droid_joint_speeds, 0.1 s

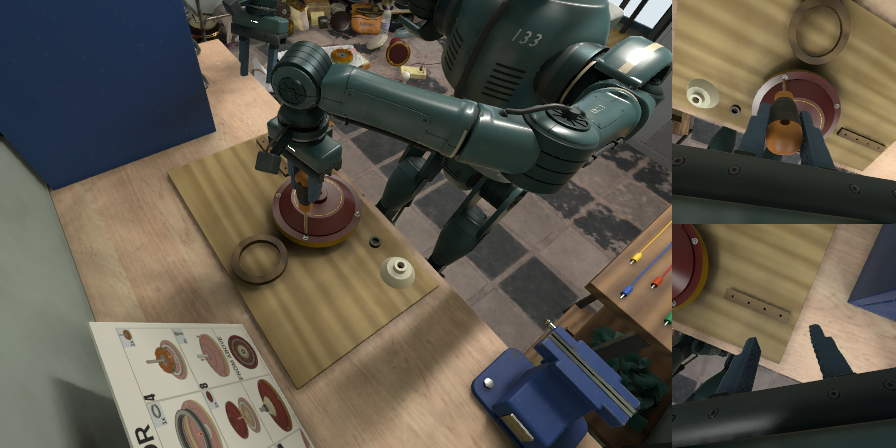R joints 88 78 -78 113 -86 79 0, 447 -333 193, 28 20 -94, 57 -82 0, 54. L joints 101 9 -93 62 -78 95 66, 542 27 212, -2 0 -100, 21 -98 -1, 30. Torso joints 440. Base. Camera 750 355 667, -38 -43 -82, -82 57 8

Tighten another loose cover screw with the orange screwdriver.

[0.00, 0.00, 0.00, 0.00, 0.01, 0.01, 0.00, 0.51, 0.13, 0.00, -0.20, 0.04, 0.17, -0.13, 2.04, 0.83, -0.003, 0.000, 0.000, 0.00]
